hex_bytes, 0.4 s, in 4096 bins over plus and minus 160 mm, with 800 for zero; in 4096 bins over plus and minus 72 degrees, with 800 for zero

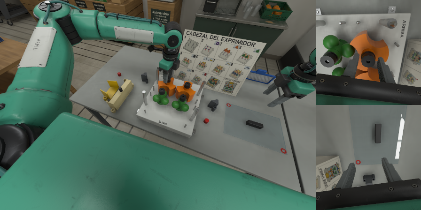R 482 382 281, 0 100 0, -24 -1 -97, 59. L 52 410 434, 0 100 -1, 55 1 83, 41. Base. Camera 1381, 0 84 54, 100 0 0

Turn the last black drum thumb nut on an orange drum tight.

8008008008008008007678057F97FE803800D25FDC800800800
